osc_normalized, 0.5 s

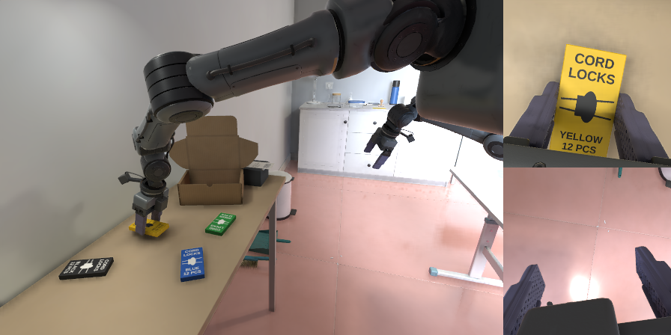R 577 -173 103, 40 14 -90, 91 -19 37, 94. L 400 710 33, 18 25 -95, 82 -58 0, 55. Base. Camera -367 557 478, 91 -20 -35, -23 -97 -2

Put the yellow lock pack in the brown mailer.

[0.000, 0.000, 0.000, 0.000, 0.000, 0.000, -1.00, 0.407, -0.392, 0.367, -0.036, -0.038, 0.169, -0.10, 0.000, 0.000, 0.000]
